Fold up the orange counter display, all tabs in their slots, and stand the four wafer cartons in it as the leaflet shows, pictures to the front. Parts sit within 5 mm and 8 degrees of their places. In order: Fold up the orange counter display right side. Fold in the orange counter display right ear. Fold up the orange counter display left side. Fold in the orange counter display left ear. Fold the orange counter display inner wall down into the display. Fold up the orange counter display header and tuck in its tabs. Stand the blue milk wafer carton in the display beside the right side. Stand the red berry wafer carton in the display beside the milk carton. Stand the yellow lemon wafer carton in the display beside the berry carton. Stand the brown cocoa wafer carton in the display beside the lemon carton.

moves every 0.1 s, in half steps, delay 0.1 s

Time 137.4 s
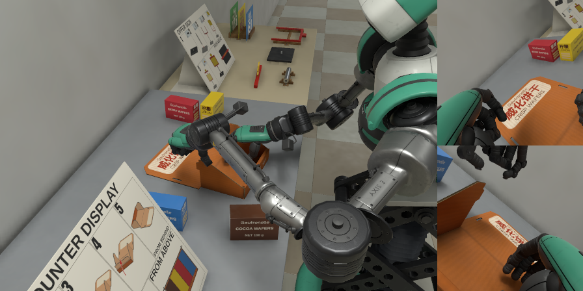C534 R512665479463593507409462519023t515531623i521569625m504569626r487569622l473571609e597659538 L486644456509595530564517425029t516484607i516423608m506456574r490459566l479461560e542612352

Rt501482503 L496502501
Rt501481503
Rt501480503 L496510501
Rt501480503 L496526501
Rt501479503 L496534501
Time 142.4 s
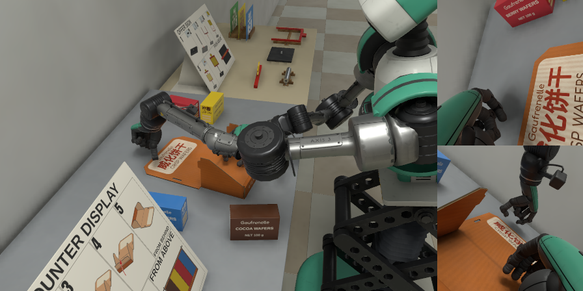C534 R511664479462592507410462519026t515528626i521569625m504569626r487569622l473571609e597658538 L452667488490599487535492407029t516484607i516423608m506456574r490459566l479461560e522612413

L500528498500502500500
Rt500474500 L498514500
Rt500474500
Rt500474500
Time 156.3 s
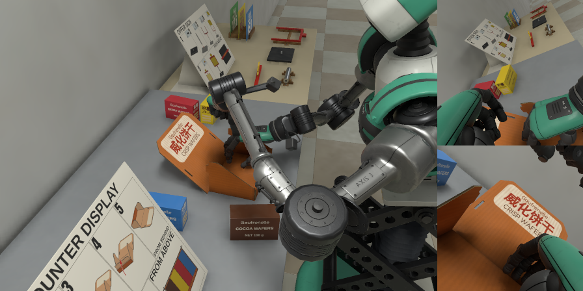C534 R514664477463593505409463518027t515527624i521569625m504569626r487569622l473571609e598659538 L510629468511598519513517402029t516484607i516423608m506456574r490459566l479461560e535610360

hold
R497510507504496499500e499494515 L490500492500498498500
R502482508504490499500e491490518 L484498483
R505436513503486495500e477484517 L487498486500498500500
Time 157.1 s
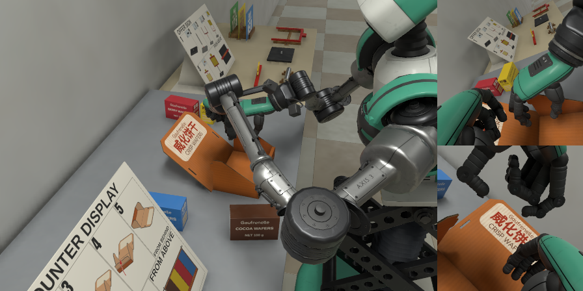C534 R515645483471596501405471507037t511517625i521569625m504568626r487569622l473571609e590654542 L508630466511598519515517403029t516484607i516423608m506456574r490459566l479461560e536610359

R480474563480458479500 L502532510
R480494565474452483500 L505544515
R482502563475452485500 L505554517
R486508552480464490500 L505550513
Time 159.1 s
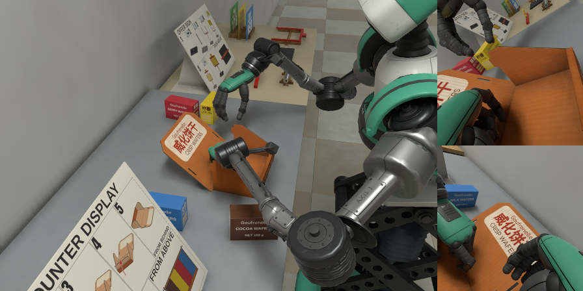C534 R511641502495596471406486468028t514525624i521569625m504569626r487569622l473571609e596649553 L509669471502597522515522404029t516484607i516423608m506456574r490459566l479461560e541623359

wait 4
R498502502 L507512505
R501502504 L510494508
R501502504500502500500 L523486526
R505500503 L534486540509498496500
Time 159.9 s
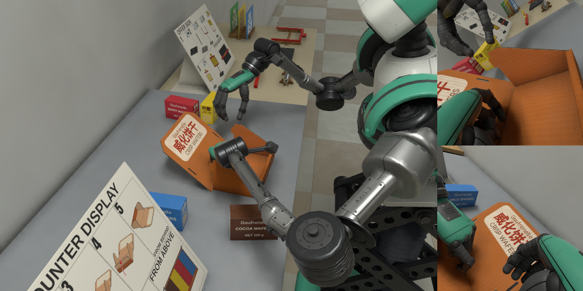C534 R511641502496596471406486469028t514525624i521569625m504569626r487569622l473571609e596649553 L510668472505597523514522404029t516484607i516423608m506456574r490459566l479461560e541624359

R509498502 L528500531
R509500502500502500500 L512516512
R505502503 L500524502
R503502504 L498524498
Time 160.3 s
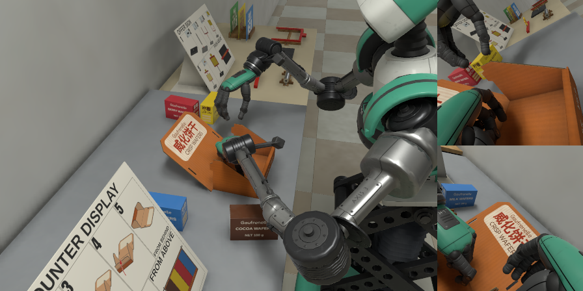C534 R512641503495596471406486470028t514525624i521569625m504568626r487569622l473571609e597650554 L515668477506596527516525405029t516484607i516423608m506456574r490459566l479461560e540626362

R502500502 L500524498
L500528500
hold
Lt499502501
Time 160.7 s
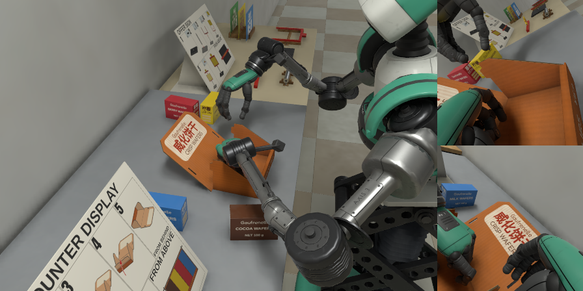C534 R513641503495596472406486470028t514525624i521569625m504569626r487569622l473571609e598649554 L515669477506596527516526405027t517482606i516423608m506456574r490459566l479461560e541626362

Lt499503501
hold
R496504503
R497518505 Lt498504502
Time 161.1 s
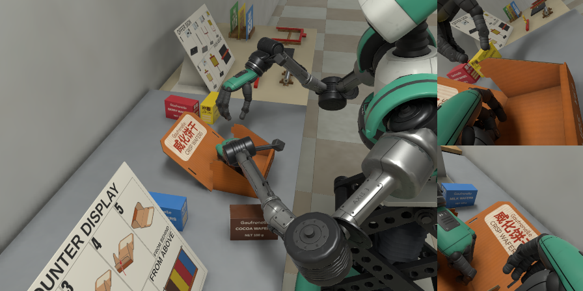C534 R513641503495596471406486470028t514525624i521569625m504569626r487569622l473571609e598650554 L515670477506596526516525404027t517482606i516423608m506456574r490459566l479461560e540626362

R495532505
R494532501
R495526497 Lt498504501
R492514489 Lt498504501
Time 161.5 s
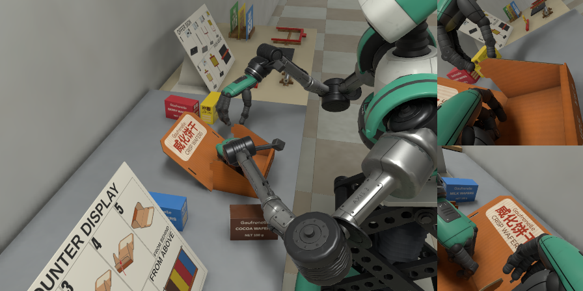C534 R513646503495596472406486470028t514525624i521569625m504569626r487569622l473571609e601651554 L515669477506596526516525404028t517483607i516423608m506456574r490459566l479461560e540626362

R491506485
R492500489 Lt498505501
R495500497
hold
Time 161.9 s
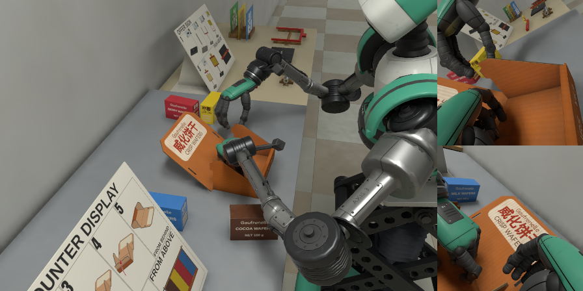C534 R512647501495596471406486470028t514525624i521569625m504569626r487569622l473571609e600652553 L515669477506596526516525404028t516483607i516423608m506456574r490459566l479461560e540626362

Lt498505501
R496502501
R496502499
hold
R496502499
hold
Lt498505501
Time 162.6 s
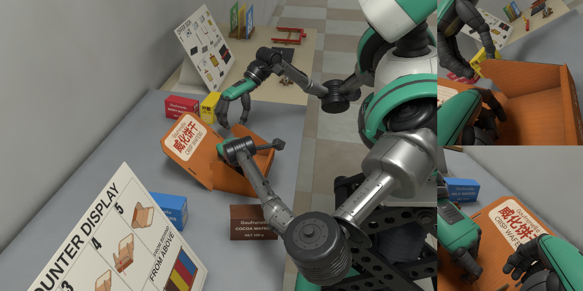C534 R512647500495596471406486470028t514525624i521569625m504569626r487569622l473571609e600652552 L515669477506596526516525404028t516483607i516423608m506456574r490459566l479461560e540626362

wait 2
R496502499
hold
R494502499
hold
R496502501
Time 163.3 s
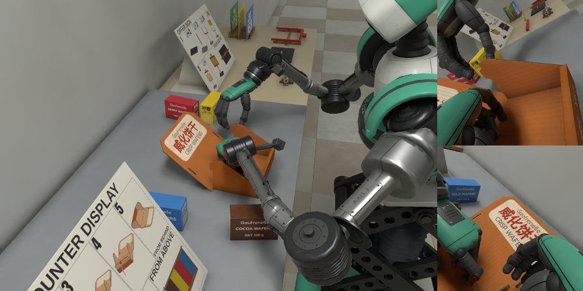C534 R512647500495596471406486470028t514525624i521569625m504569626r487569622l473571609e600652552 L515669477506596526516525404028t516483607i516423608m506456574r490459566l479461560e540626362

hold
Lt499506500
hold
hold
R496502499
R495502497
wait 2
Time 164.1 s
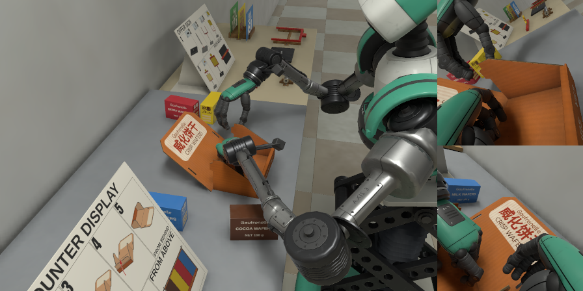C534 R511647499495596472406486470028t514525624i521569625m504569626r487569622l473571609e599652552 L515669478506596526516525404029t516483607i516423608m506456574r490459566l479461560e540626362

Rt501500500
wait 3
R496502499
R493502495t501501500
Lt499506499
R495502497t502501500
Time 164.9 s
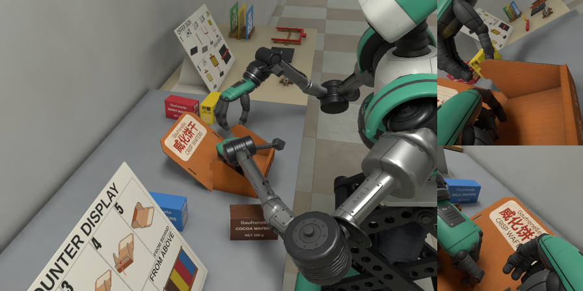C534 R511647499495596472406486470029t514524624i521569625m504569626r487569622l473571609e599652552 L515669478506596526516525404029t516484607i516423608m506456574r490459566l479461560e540626362

hold
Rt502502500
Lt499505499
hold
hold
R496502499
hold
Rt503502499
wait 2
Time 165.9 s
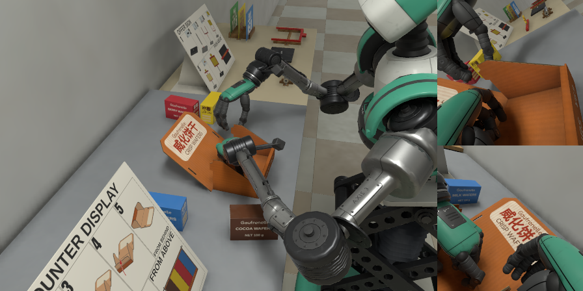C534 R511647499495596472406486470029t515525624i521569625m504569626r487569622l473571609e599652552 L515669478506596526516525404029t516484607i516423608m506456574r490459566l479461560e540626362

R501500514
R505496527 Lt499504499
R505498524t500501500
Rt498499501
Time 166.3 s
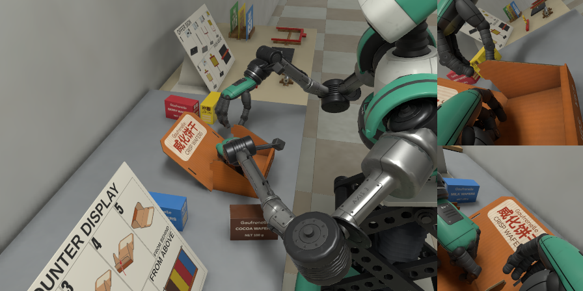C534 R512647502495596471406486470027t517526624i521569625m504568626r487569622l473571609e600651553 L515669478506596526516525404029t516483607i516423608m506456574r490459566l479461560e540626362

R496502503
hold
R496500501 L498528498
R496490499
R493480493 Lt499505500
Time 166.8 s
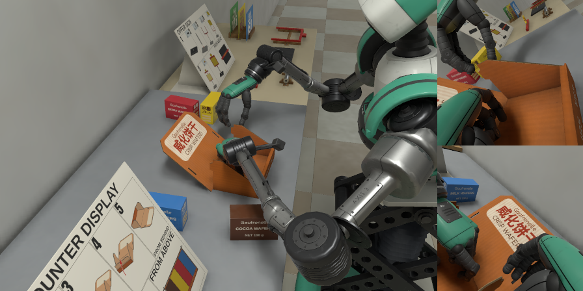C534 R512646502495596471406486470028t515525625i521569625m504569626r487569622l473571609e601651553 L515669478506596526516525404029t516483606i516423608m506456574r490459566l479461560e540626362

R488474482
R484476470
R483494465
R483514465
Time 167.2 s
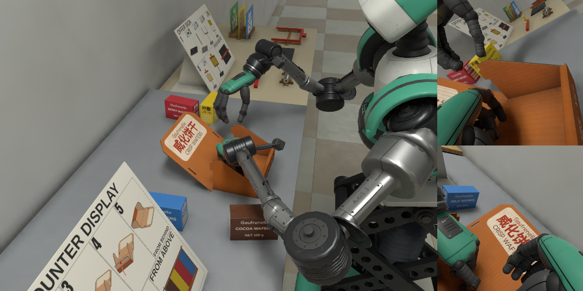C534 R511641498495596471406486470028t515525625i521569625m504569626r487569622l473571609e595650552 L515669478506596526516525404029t516483607i516423608m506456574r490459566l479461560e540626362

R487526476
R492528491
R496522503
R497514507
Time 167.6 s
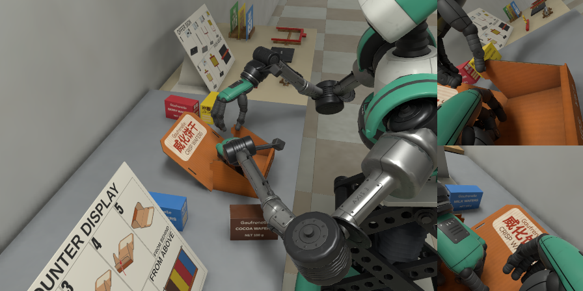C534 R509646494495596472406486470028t515525625i521569625m504569626r487569622l473571609e594651550 L515669478506596526516525404029t516483607i516423608m506456574r490459566l479461560e540626362

R498506509 Lt499505500
R500504508
R499504506
hold
